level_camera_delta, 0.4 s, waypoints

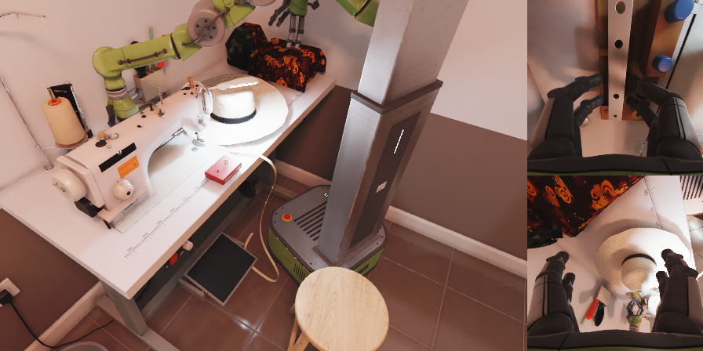R 86 447 1242, -33 94 9, 42 23 -88, 126, tips 18 -74 147, 18 74 147, -18 74 147, -18 -74 147. L -423 666 893, 0 100 0, 87 0 -50, 36, tips 18 26 147, 18 -26 147, -18 -26 147, -18 26 146. Base. Camera 1455, 2 68 73, 100 -3 0

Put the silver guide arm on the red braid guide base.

Rr500500500 L500500500500500500488t500492500i500507500m500507500r500494500 B500500500
